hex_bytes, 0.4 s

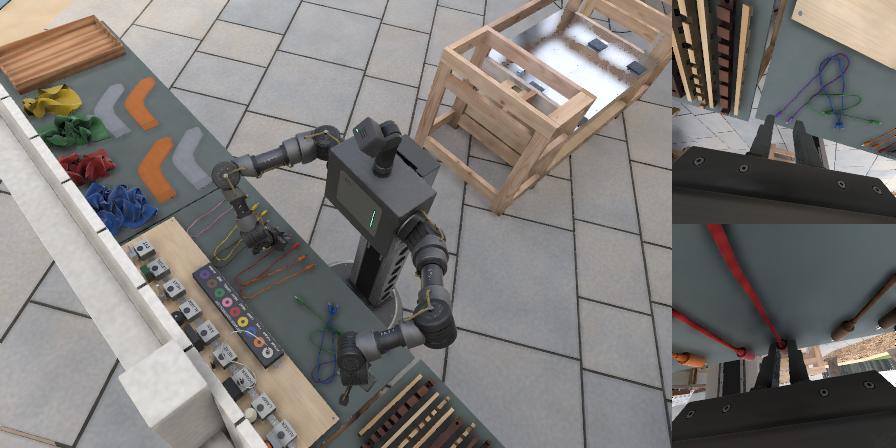R -44 1729 1084, 49 71 51, -72 0 70, 12. L 221 1503 454, 22 94 26, -76 0 65, 27. Base. Camera 1745, 8 83 56, 100 -9 0

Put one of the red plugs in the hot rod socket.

6EB75A3DB87B99963AFFF800800800800800800C0F800800800
